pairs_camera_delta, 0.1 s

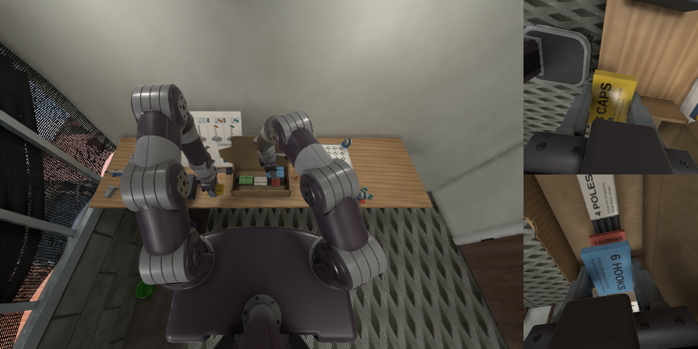R 62 -15 918, 25 48 84, 0 -87 50, 53. L -212 66 844, 0 51 86, 0 -86 51, 48. Base. Head 0 60. Camera 904, 0 -50 -87

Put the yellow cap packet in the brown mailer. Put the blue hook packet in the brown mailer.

R: position x=+0 y=+1 z=-1 grip=-10 | L: position x=+40 y=-17 z=+11 rotation rx=+0.2 ry=+0.1 rz=-0.1 grip=-10
